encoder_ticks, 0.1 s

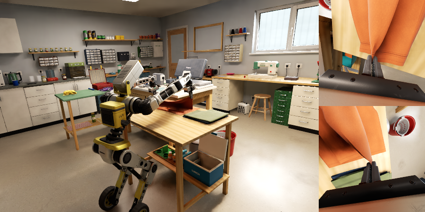R joints 116 23 -119 43 -68 83 -61, 637 -273 136, 24 -6 -97, 94 -22 25, 3. L joints 106 11 -108 31 109 -83 -85, 658 173 93, 22 -5 -97, -95 23 -22, 4. Torso joints 234. Base. Camera -891 -1073 549, 76 59 -27, 60 -80 -5
3365,2307,697,2540,1271,2994,1352,3,3248,2169,824,2397,3289,1103,1079,4,234,0,0,2048

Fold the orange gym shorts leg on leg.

3403,2326,703,2583,1280,3033,1375,0,3267,2180,828,2421,3289,1074,1090,0,234,0,0,2048
